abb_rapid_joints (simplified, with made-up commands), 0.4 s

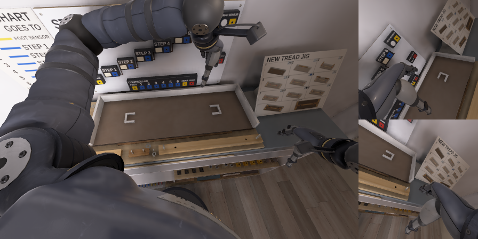R joints 28 60 -31 135 47 -80 40, 442 -228 1023, 0 0 -100, 97 26 0, 96, tips 15 -12 123, 21 106 124, 4 106 125, -13 107 122, -28 104 102. L joints 96 39 -75 119 67 -97 76, 500 108 1187, 0 0 -100, -100 0 0, 96, tips 15 12 123, 21 -106 124, 4 -106 125, -13 -107 122, -28 -104 102. Torso joints 770. Base. Head 26 56. Camera 115 32 1469, 50 25 -83, 44 -90 0
T_ROB_R: MoveAbsJ [27.9,60.2,-30.6,134.9,47.3,-80.2,39.7], v10, fine, tool0;
T_ROB_R: g_MoveTo 96.0;
T_ROB_R: Set_thumb [15.0,-12.1,123.1];
T_ROB_R: Set_index [21.1,105.7,124.2];
T_ROB_R: Set_middle [4.0,106.4,125.3];
T_ROB_R: Set_ring [-12.5,106.7,121.6];
T_ROB_R: Set_little [-28.2,104.4,102.2];
T_ROB_L: MoveAbsJ [96.1,38.9,-75.1,119.1,66.7,-96.5,75.7], v10, fine, tool0;
T_ROB_L: g_MoveTo 96.0;
T_ROB_L: Set_thumb [15.1,12.0,123.1];
T_ROB_L: Set_index [21.1,-105.7,124.2];
T_ROB_L: Set_middle [4.0,-106.2,125.3];
T_ROB_L: Set_ring [-12.5,-106.9,121.6];
T_ROB_L: Set_little [-28.1,-104.4,102.2];
Set_torso [769.8];
Set_base [0.0,0.0,0.0];
Set_head [26.1,56.0];

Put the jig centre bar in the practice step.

T_ROB_R: MoveAbsJ [27.7,60.3,-30.5,134.9,47.3,-80.0,39.7], v300, fine, tool0;
T_ROB_R: Set_thumb [14.9,-12.0,123.1];
T_ROB_R: Set_index [21.1,105.6,124.3];
T_ROB_R: Set_ring [-12.6,106.7,121.6];
T_ROB_R: Set_little [-28.2,104.3,102.2];
T_ROB_L: MoveAbsJ [96.2,38.8,-75.2,119.1,66.7,-96.6,75.8], v300, fine, tool0;
Set_base [-0.1,0.0,10.2];
Set_head [25.9,56.0];
